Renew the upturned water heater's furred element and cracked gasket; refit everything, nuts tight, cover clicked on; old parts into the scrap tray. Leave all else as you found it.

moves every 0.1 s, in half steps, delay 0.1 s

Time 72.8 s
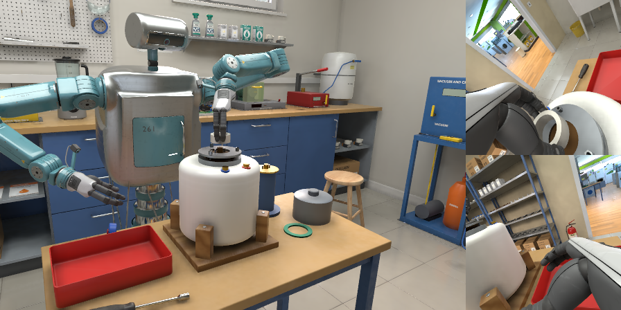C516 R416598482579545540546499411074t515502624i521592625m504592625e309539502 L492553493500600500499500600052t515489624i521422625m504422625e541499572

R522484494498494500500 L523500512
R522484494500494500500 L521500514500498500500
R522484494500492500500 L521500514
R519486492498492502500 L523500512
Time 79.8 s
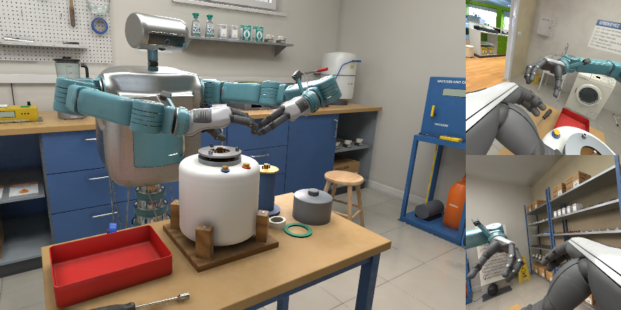C516 R505542448561550561579456457074t515502624i521592625m504592625e398526467 L523542479421558520525500597076t515499625i521408626m504408625e539527555

R502532397480560482500e476552496
R486550391481564494500e474556496
R465570387485566507500e468560499
R445590391490564521500
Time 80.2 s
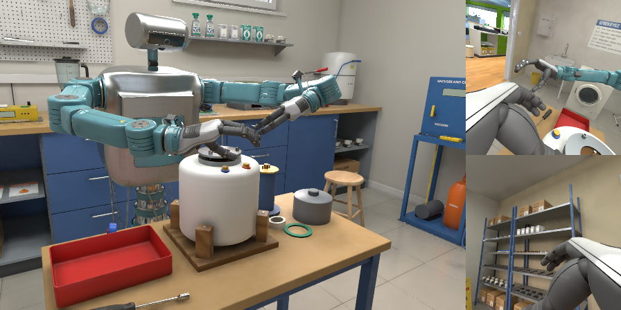C516 R506549425586546523549439437074t515502624i521592625m504592625e393537466 L523542479421558520525500597076t515499625i521408626m504408625e539527555

R424606401493560535500e464558505
R410620418498552546500e465556507
R398624439505542556500e465550509
R393612456508534558500e467542509
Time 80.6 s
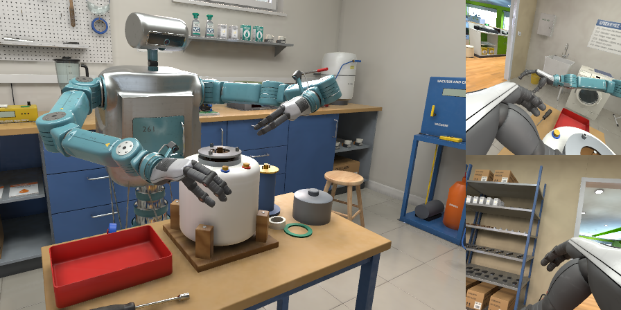C516 R490571404574565485532446422074t515502624i521592625m504592625e385549467 L523542479421558520525500597076t515499625i521408626m504408625e538527555

R393594472511526555500e471532507
R394582486513520555500e473526507
R399570498517512551500e474522506
R406560509518506546500e476518506
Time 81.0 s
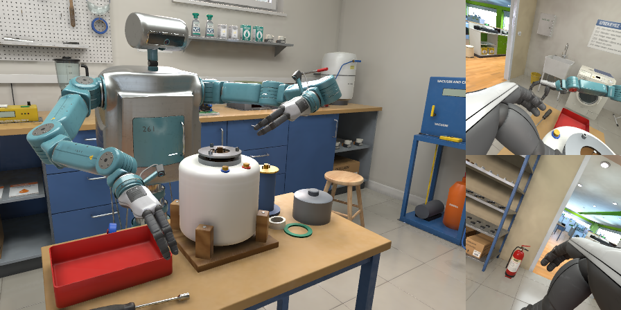C516 R466593397539590480533466412074t515502624i521592625m504592625e379557469 L522542479421557520525500597076t515499625i521408626m504408625e538527555

R417552516518502540500e480516506
R427542519517500535500e482514506
R441530518517498527500e486510503
R455522516514498521500e490508503
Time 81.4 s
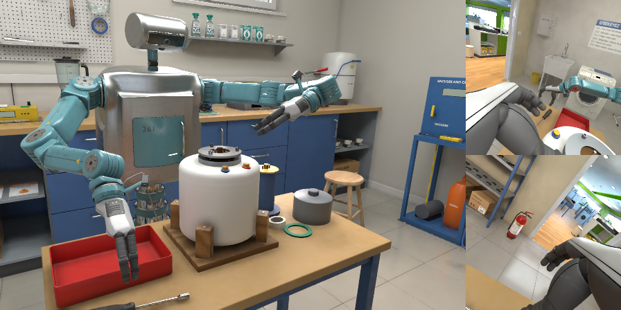C516 R447604401511599493538489408074t515502624i521592625m504592625e374561471 L523542479421557520525500597076t515499625i521408626m504408625e538527555

R471512511509498513500e494504503
R485506507505498508500
hold
hold
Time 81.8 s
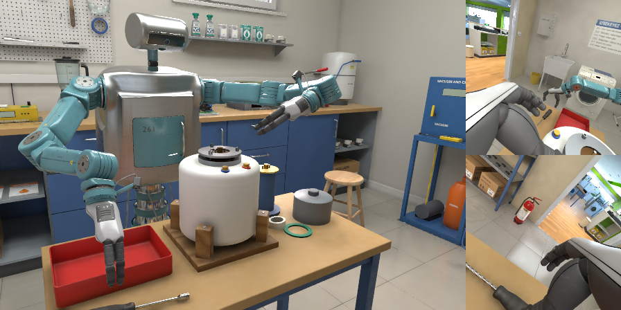C516 R440608404501600500540500408074t515502624i521592625m504592625e372562471 L523542479421558520525500597076t515499625i521408626m504408625e539527555

hold
L525516530495514488500i500499500m500498500
L552534563490526477500
L566542578487532473500m500499500
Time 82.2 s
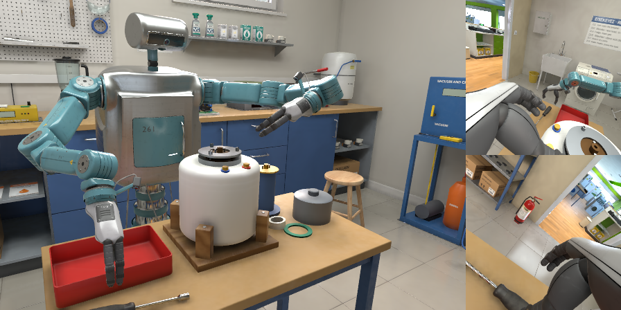C516 R440608404500600500540500408074t515502624i521592625m504592625e372562471 L526545483426562524531501595077t515499625i521407626m504407626e539527555

R500500500 L564544576487534473500
L555548571485534473500
L546556566485534473500
L534570557484532475500
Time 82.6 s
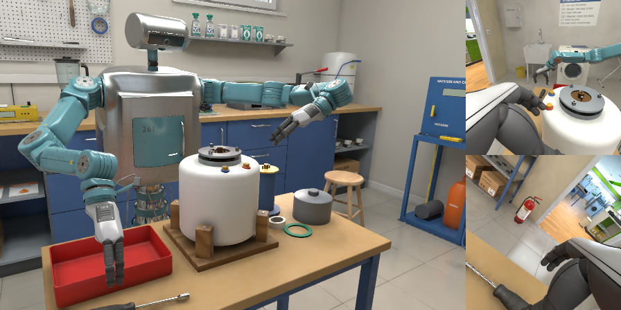C516 R440608404500600500540500408074t515502624i521592625m504592625e372562471 L540555498446578531553503585077t515499625i521407626m504407625e541528559

L522580546482532478500e522524544
L509590535478532478500e522530544
L501598528476532480500e516536543
L496606524476532482500
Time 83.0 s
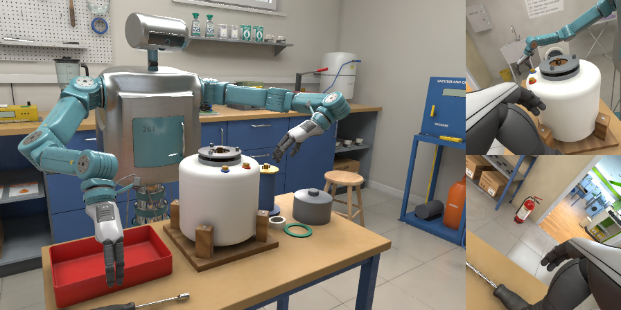C516 R440608404500600500540500408074t515502624i521592625m504592625e372562471 L545574507467590529572504570077t515499625i521407626m504407625e546533568

L494610523476532482500
L492610521474532482500
L492610523474532482500
L492610523474532482500e501538532
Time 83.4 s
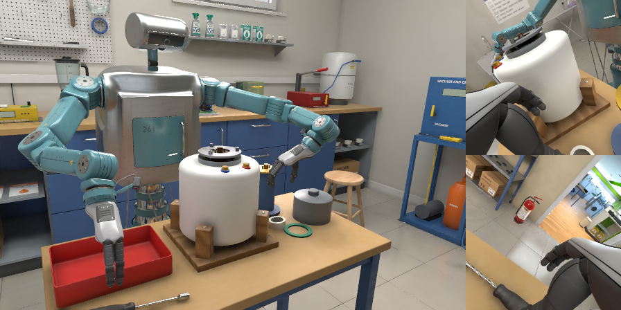C516 R440608404500600500540500408074t515502624i521592625m504592625e372562471 L544597512484597518586505550077t515499625i521407626m504407625e548543575

L492610521474530482500e499534528
L492606519478526484500
L494596517483522488500
L497560508489514493500
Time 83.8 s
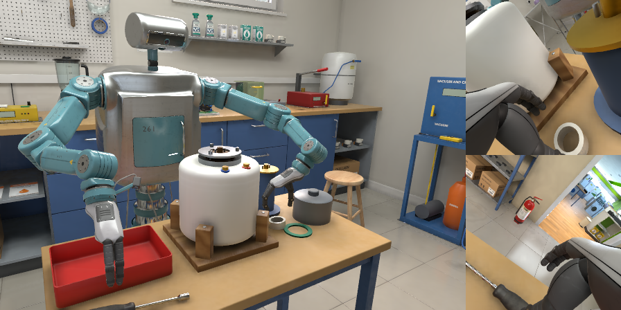C516 R440608404500600500540500408074t515502624i521592625m504592625e372562471 L543620516498600503595501530077t515499625i521407626m504407625e547551581

L500522502
hold
hold
L498520502
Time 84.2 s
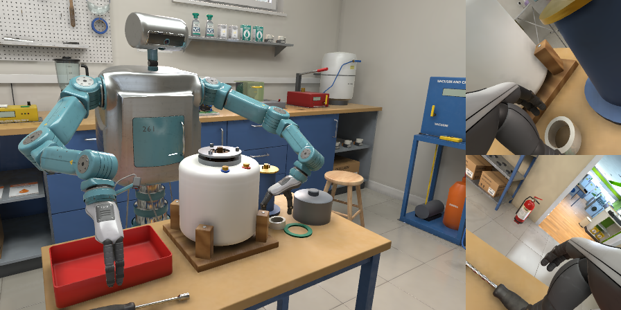C516 R440608404500600500540500408074t515502624i521592625m504592625e372562471 L543625516500600500596500526077t515499625i521407626m504407625e546554582

L498538504
L498544504
L498536502
L500522500
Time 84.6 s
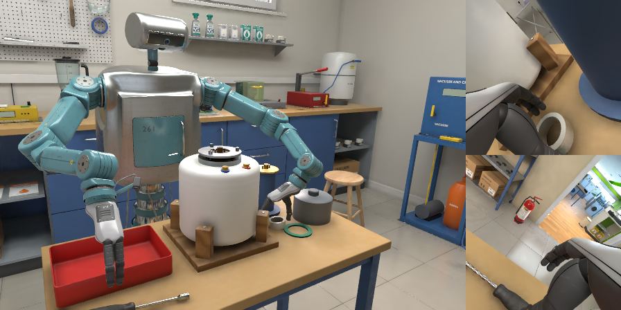C516 R440608404500600500540500408074t515502624i521592625m504592625e372562471 L543632517500600500596500527077t515499625i521407626m504407625e545557580

hold
hold
Lt500498500i500502500m500503500
Lt500496500i500504500m500505500
Li500504500
